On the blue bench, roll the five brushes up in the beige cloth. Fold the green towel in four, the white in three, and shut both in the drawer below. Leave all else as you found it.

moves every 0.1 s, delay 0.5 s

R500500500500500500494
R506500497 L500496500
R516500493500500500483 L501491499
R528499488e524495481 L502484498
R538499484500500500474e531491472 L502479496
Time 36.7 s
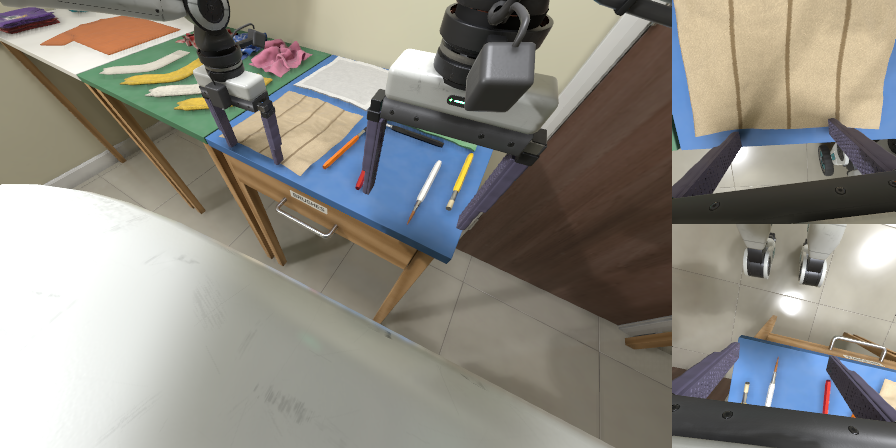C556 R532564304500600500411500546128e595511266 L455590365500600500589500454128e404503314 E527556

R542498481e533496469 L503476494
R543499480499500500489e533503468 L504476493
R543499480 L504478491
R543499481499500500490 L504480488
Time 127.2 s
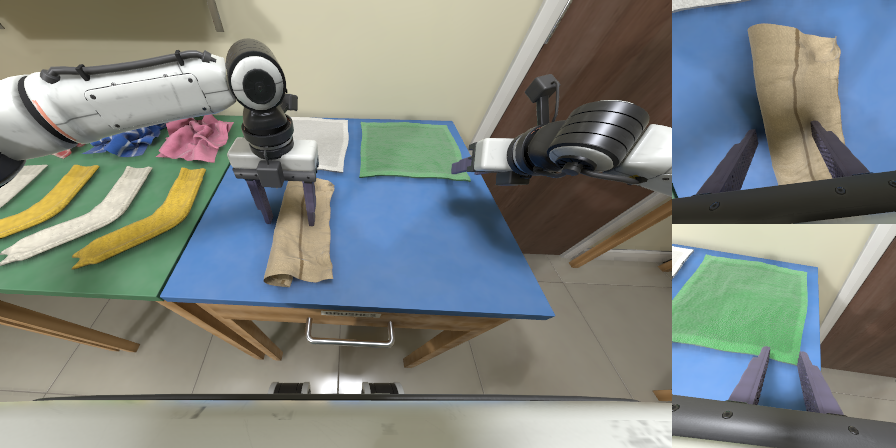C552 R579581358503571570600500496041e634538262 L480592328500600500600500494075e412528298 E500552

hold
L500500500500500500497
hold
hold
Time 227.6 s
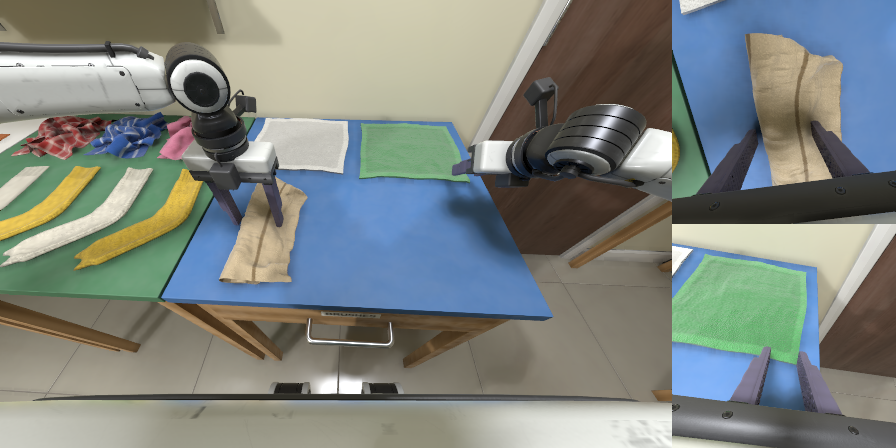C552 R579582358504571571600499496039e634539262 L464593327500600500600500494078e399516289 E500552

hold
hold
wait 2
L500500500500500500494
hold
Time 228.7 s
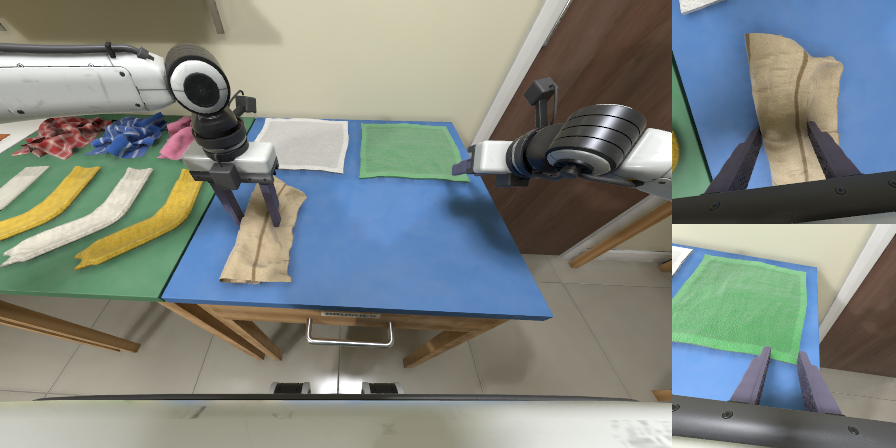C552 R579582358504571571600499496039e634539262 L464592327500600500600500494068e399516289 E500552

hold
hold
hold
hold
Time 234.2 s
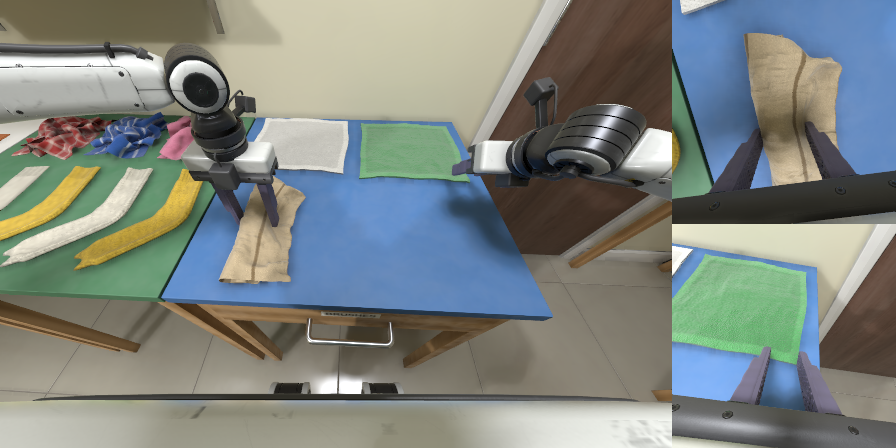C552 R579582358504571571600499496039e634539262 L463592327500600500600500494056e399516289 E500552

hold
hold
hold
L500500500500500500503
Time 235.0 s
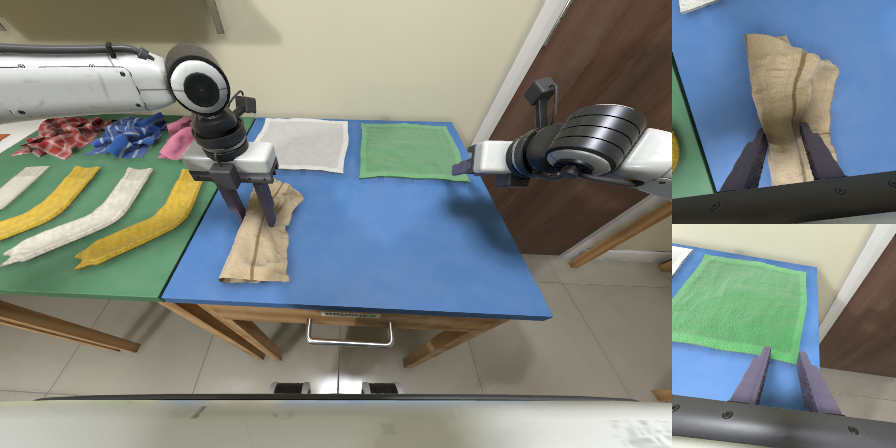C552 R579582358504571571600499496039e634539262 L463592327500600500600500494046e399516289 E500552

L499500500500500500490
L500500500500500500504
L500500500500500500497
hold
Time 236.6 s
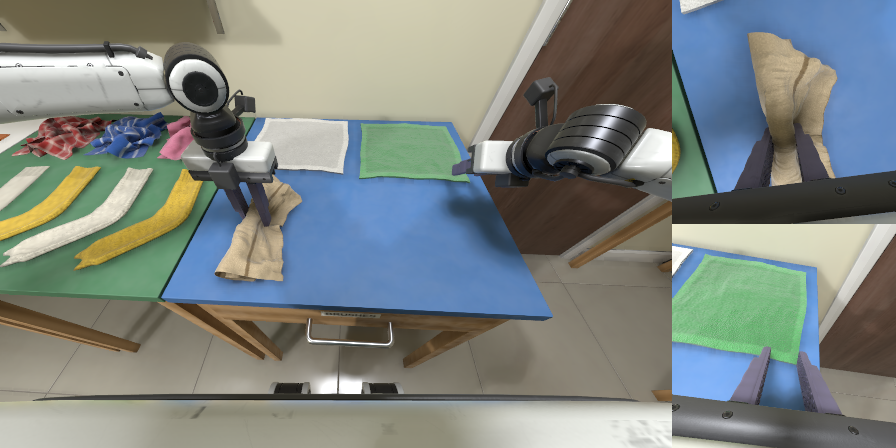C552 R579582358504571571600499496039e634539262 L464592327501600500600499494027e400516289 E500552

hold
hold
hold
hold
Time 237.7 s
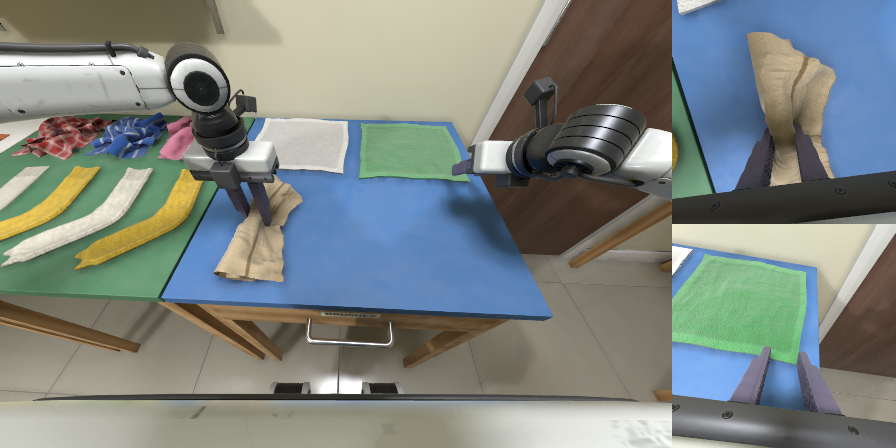C552 R579582358504571571600499496039e634539262 L464592327501600500600499494027e399516289 E500552

L497498500
L497498500e499495498
L497498501500500501492
L496497501
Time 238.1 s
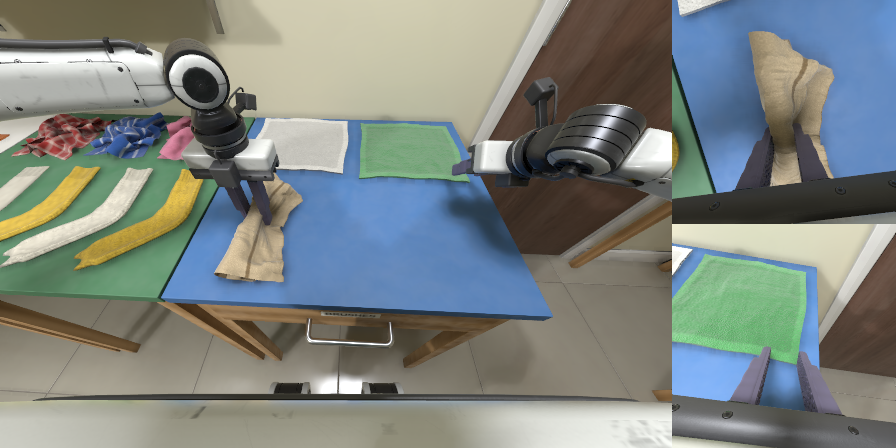C552 R579582358504571571600499496039e634539262 L464591327501600500600499494027e400516289 E500552

hold
L497499500
L497500500
hold
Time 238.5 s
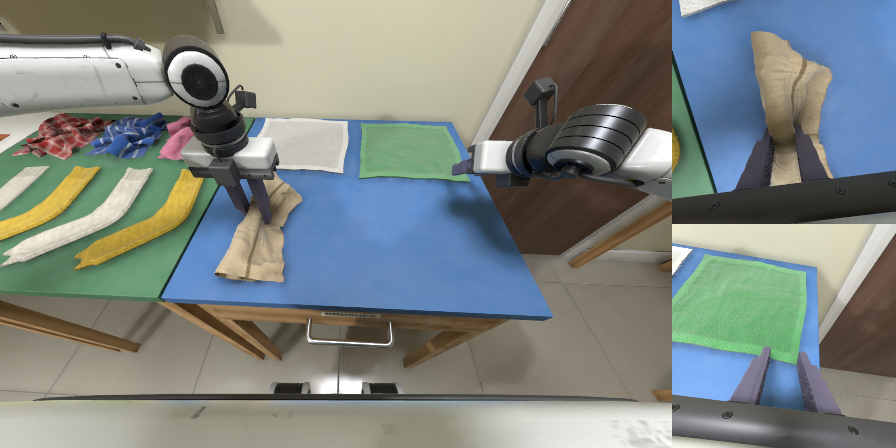C552 R579582358504571571600499496039e634539262 L464590327501600500600499494027e400514289 E500552

hold
hold
hold
hold
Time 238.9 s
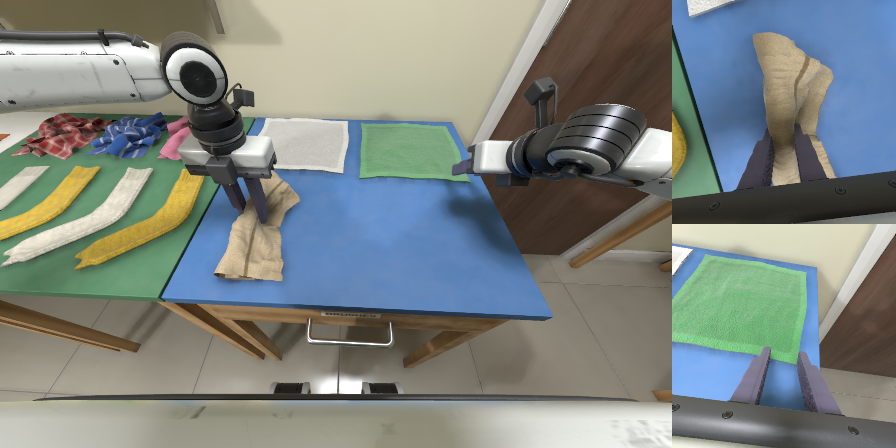C552 R579582358504571571600499496039e634539262 L463590328500600500600500494024e400514289 E500552

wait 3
L496498500
L491497500500500501500
L486496501500500502500
L483496501500500502505
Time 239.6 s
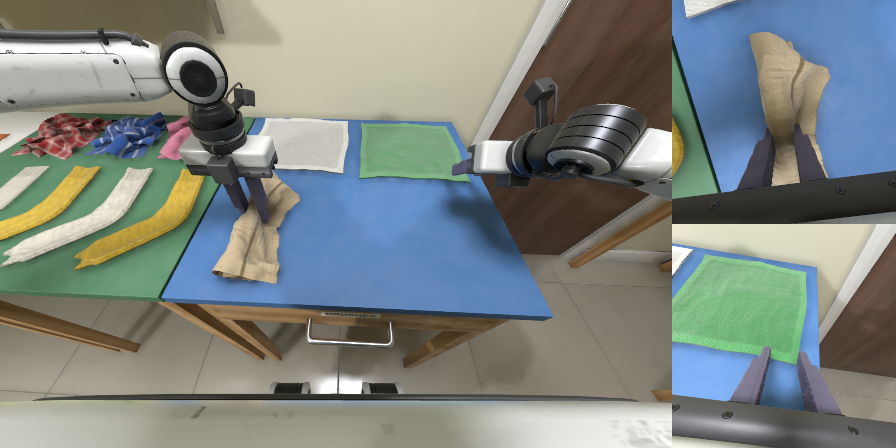C552 R579582358504571571600499496039e634539262 L464590328500600500600500494024e400514289 E500552

L482495501500500502500
L482494501500500502500
L482493501500500503500
L482493501500500503500
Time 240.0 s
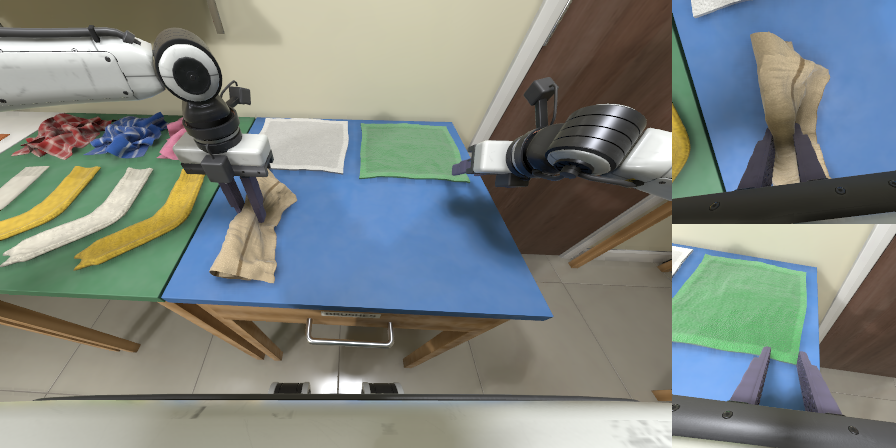C552 R579582358504571571600499496039e634539262 L460589328499600500600501494024e398514287 E500552

L482493501500500504500
L482493501501500505500e497494495
L482492501501500508500e501492498
L482490500500500510500e504491500
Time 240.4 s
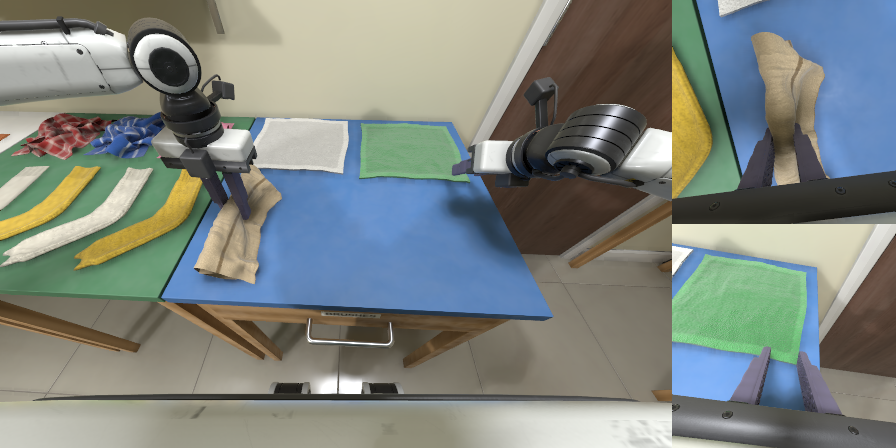C552 R579582358504571571600499496039e634539262 L452586328496600500600504494024e394513284 E500552

L483489501500500510500e506490501
L483489501500500510500
L484490501501500511500
L486491501501500511500
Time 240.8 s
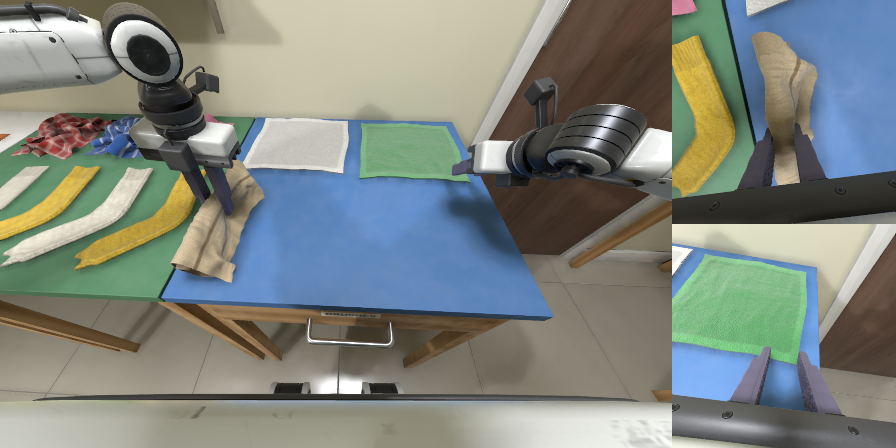C552 R579582358504571571600499496039e634539262 L444583328488599501599512494024e393511282 E500552

L488493500500500511500
L490494500500500511500
L492495500501500511500
L493496500501500510500
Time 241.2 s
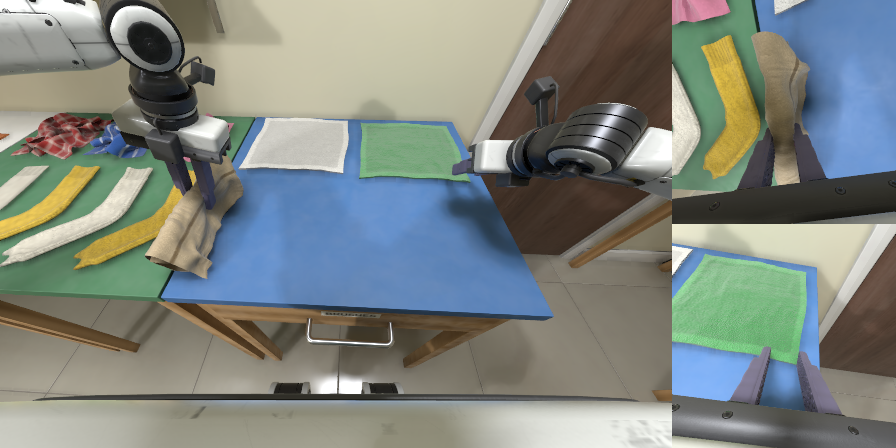C552 R579582358504571571600499496039e634539262 L437578329473596501596527494024e396507283 E500552

L493497500500500510500
L494497501500500510500e515489506
L495497500500500510500e517486505
L497496500501500508500e515489504
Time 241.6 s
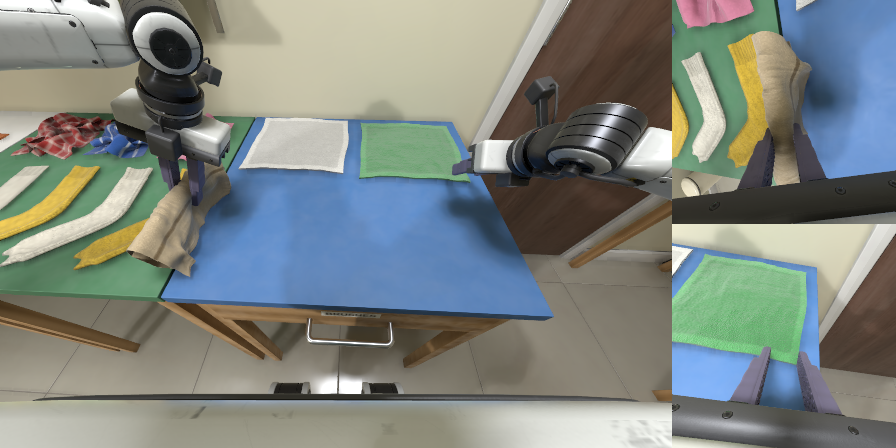C552 R579582358504571571600499496039e634539262 L432576329458591502590542494024e400505285 E500552

L497498500501500506500e511495503
L498499500500500505500
hold
hold
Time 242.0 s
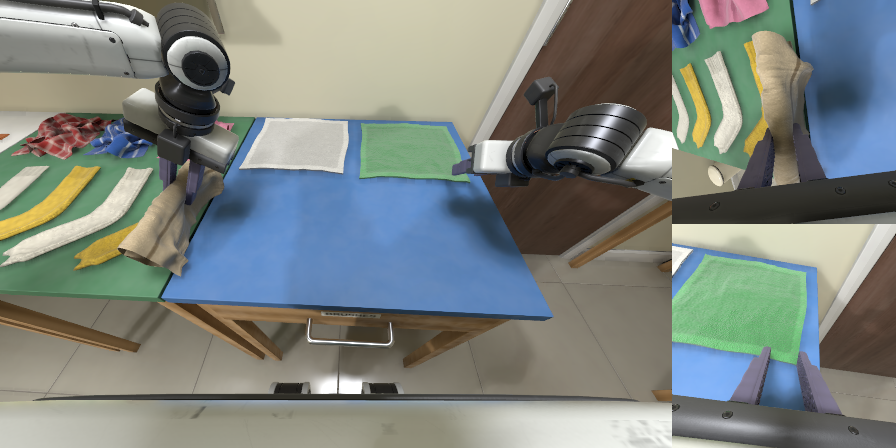C552 R579582358504571571600499496039e634539262 L430575329444583502583556494024e406501288 E500552

hold
hold
hold
hold
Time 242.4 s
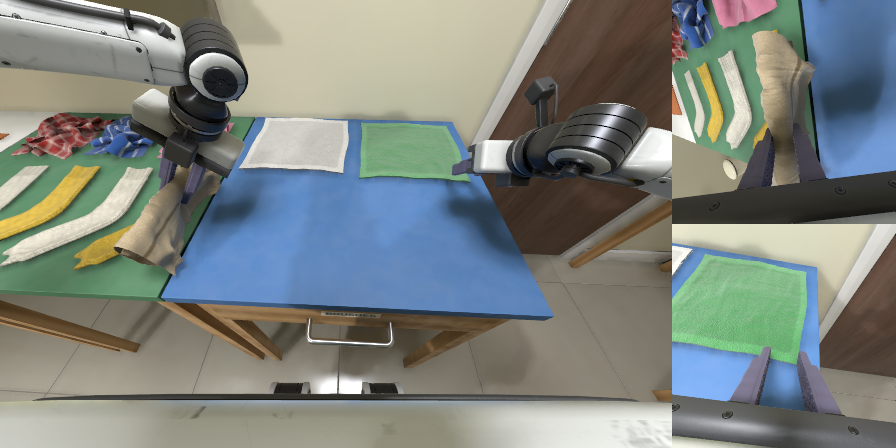C552 R579582358504571571600499496039e634539262 L429574329439579503579562495024e409500289 E500552

hold
L502501500
L505503500
L508505500
L510507500
L510507499
L510507499
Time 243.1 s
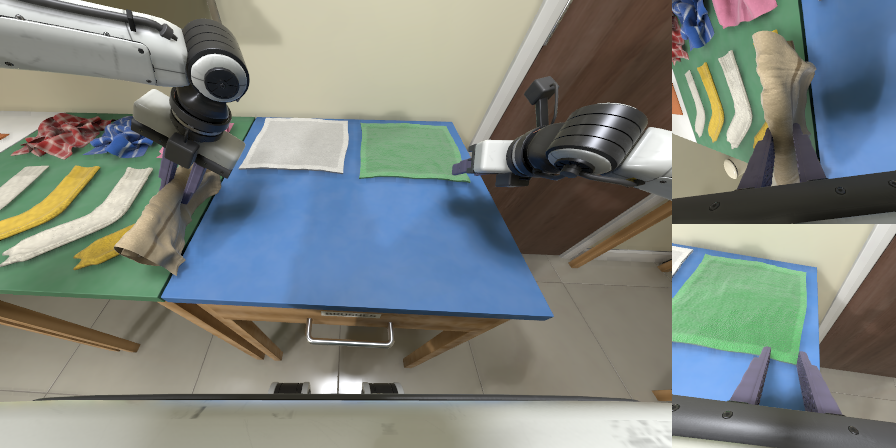C552 R579582358504571571600499496039e634539262 L429574329439579503579561495024e410500289 E500552

L510507500
L510507500
L510507499
L510507499
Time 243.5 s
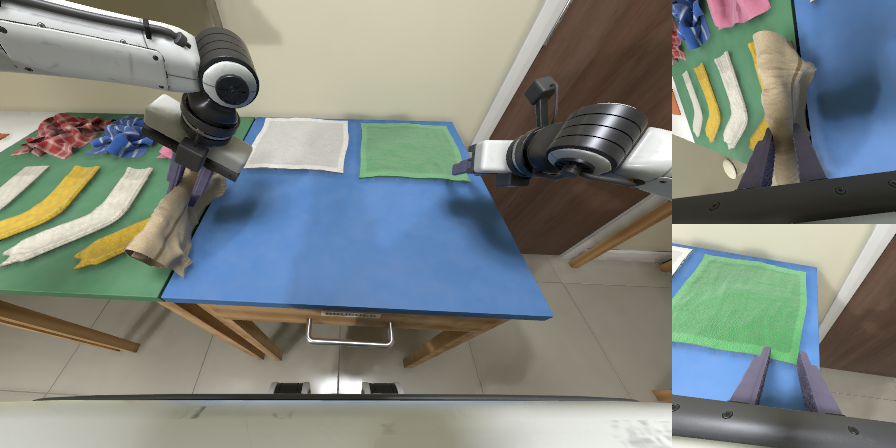C552 R579582358504571571600499496039e634539262 L432577329439579502579562495024e412501291 E500552

L510507500
L510507500
L510506499
L510506499
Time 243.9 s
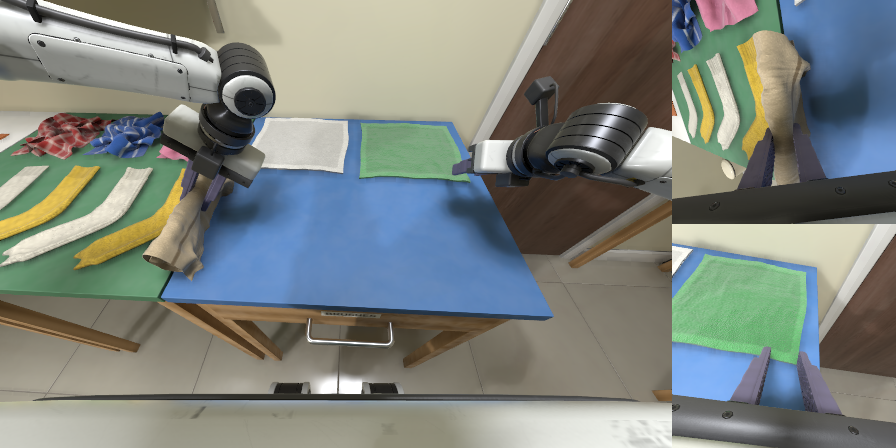C552 R579582358504571571600499496039e634539262 L437580329439579503579561495024e416503293 E500552

L511506499
L511506499
L510505500
L509504500
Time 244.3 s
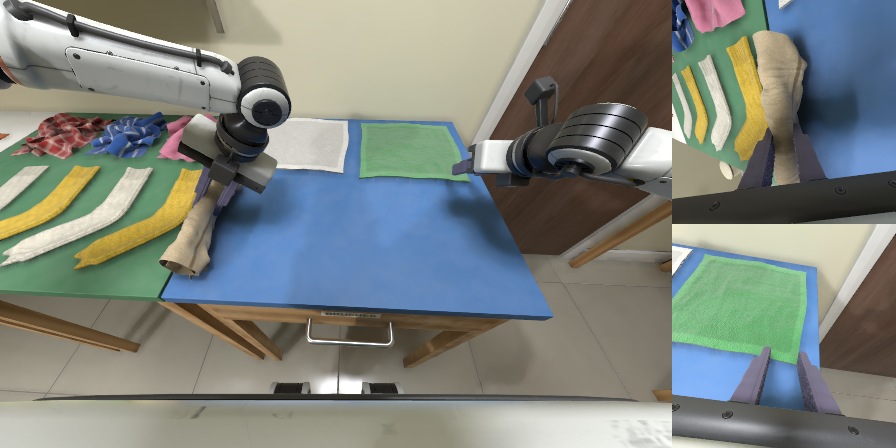C552 R579582358504571571600499496039e634539262 L441583329439579503579561495024e420504296 E500552

L507503500
L505502500e506498501
hold
hold
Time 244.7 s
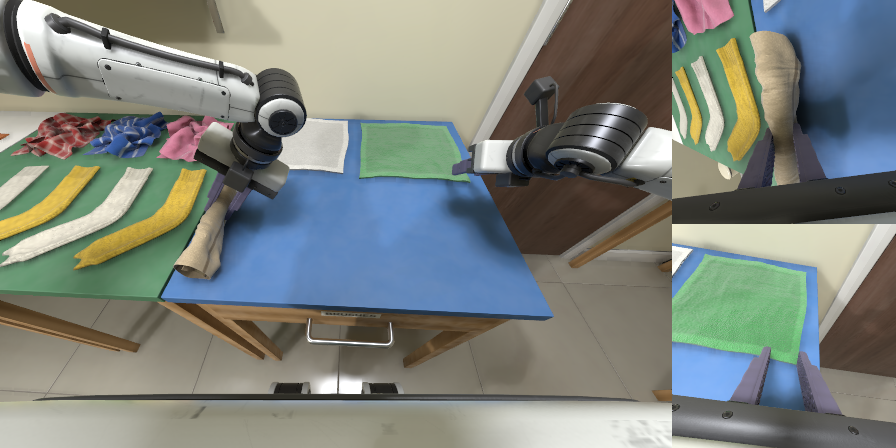C552 R579582358504571571600499496039e634539262 L446585328439579503579562495024e424506298 E500552

L500500500
hold
hold
L500501500500500498500
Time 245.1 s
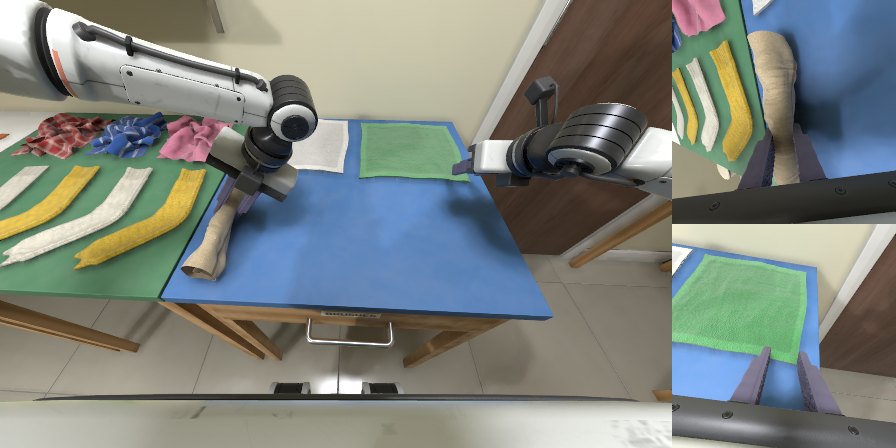C552 R579582358504571571600499496039e634539262 L448587328439579503579562495024e426506298 E500552

L500501500500500495500
L500501500500500492500
L501502500500500490500
L501503500499500490500
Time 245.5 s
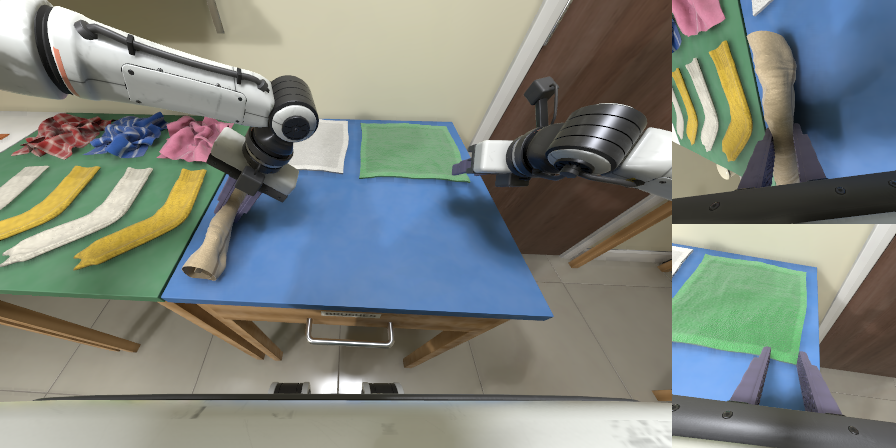C552 R579582358504571571600499496039e634539262 L449587328439579503579561495024e426506298 E500552

L501502500499500490500
L501502500499500490500
L500502500500500490500
L500503500500500490500
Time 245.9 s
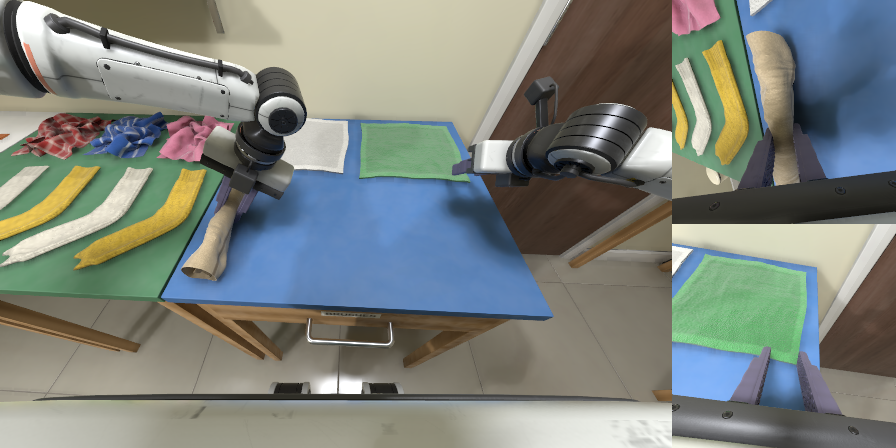C552 R579582358504571571600499496039e634539262 L449588328448585503585552495024e419506296 E500552

L500502500499500489500
L500502500499500489500
L500502500500500490500
L500502500500500490500
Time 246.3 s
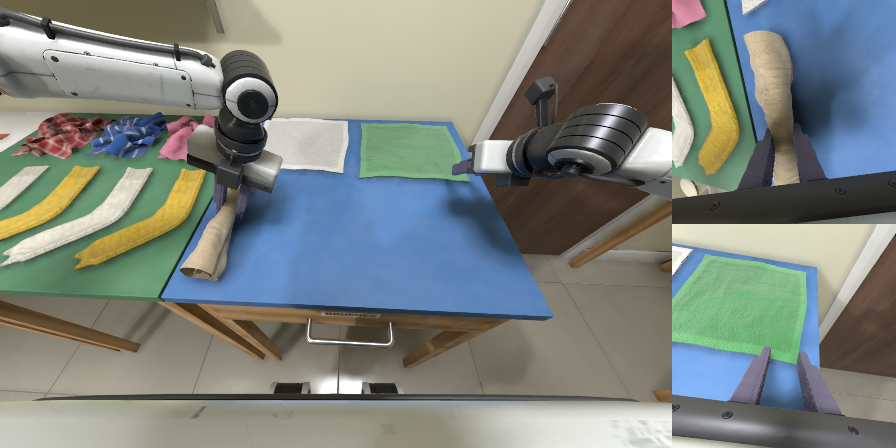C552 R579582358504571571600499496039e634539262 L449589328461592502592539494024e411507293 E500552

L500502500499500490500
L500502500499500490500
L500502500500500491500e487503490
L499502500500500494500
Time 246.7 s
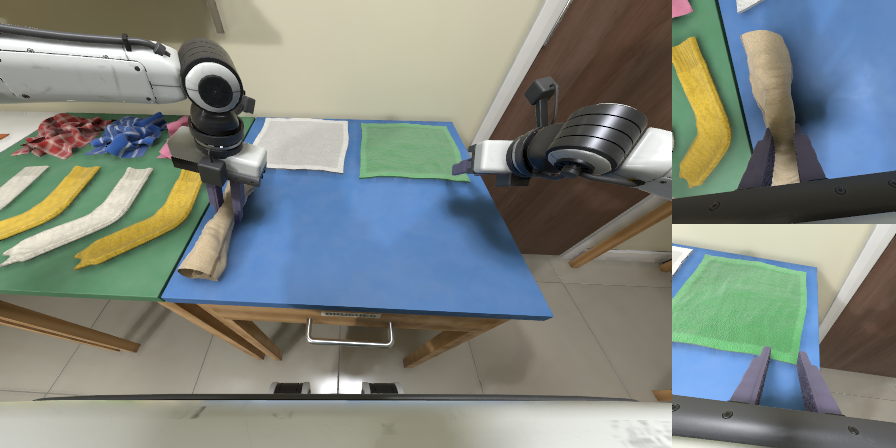C552 R579582358504571571600499496039e634539262 L449590328476597501597524494024e402510289 E500552

L499502499499500496500
L500503499499500497500
hold
hold
